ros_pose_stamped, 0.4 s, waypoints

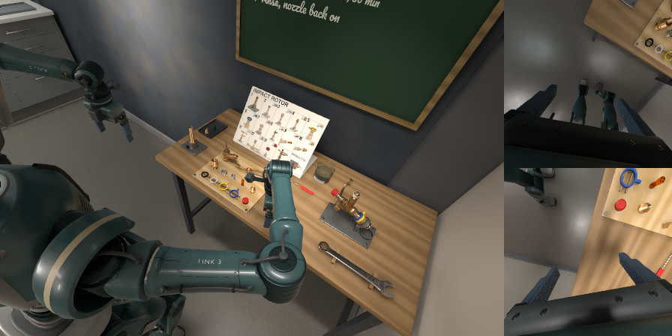R 455 -415 150, 1 4 -100, 96 27 2, 110. L 407 160 301, -1 0 -100, 4 -100 -1, 110. Base. Camera -3 -505 850, 64 23 -73, 41 -91 7
right_pose: {position: {x: 0.4546, y: -0.4148, z: 0.1504}, orientation: {x: -0.602, y: -0.798, z: -0.017, w: 0.008}}
right_gripper: {position: 0.1100}
left_pose: {position: {x: 0.4069, y: 0.1596, z: 0.3013}, orientation: {x: -1.000, y: -0.021, z: 0.003, w: 0.003}}
left_gripper: {position: 0.1100}
base: {forward: 0.0000, left: 0.0000, turn_left: 0.000}

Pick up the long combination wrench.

right_pose: {position: {x: 0.4529, y: -0.4248, z: 0.1525}, orientation: {x: -0.618, y: -0.786, z: 0.000, w: -0.004}}
left_pose: {position: {x: 0.4072, y: 0.1596, z: 0.3018}, orientation: {x: -1.000, y: -0.021, z: 0.003, w: 0.002}}
